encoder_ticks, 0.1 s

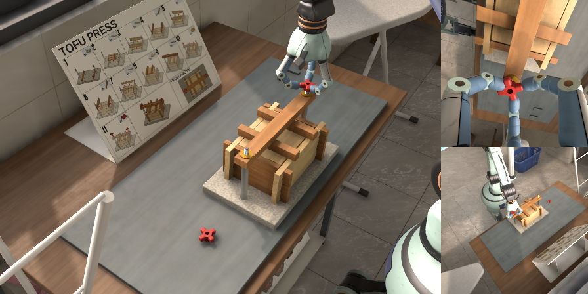R joints 17 1 112 4 59 -3, 358 -108 175, -4 1 -100, 96 -27 -4, 26, tips 0 -23 132, 18 10 132, -18 9 132. Torso joints 181. Base. Camera -28 767 848, 43 -60 -68, -81 -59 1
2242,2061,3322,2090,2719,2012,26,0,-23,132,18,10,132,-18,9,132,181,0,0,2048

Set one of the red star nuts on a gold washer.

2241,2065,3329,2090,2708,2013,11,0,-18,130,14,6,129,-13,5,129,181,0,0,2048
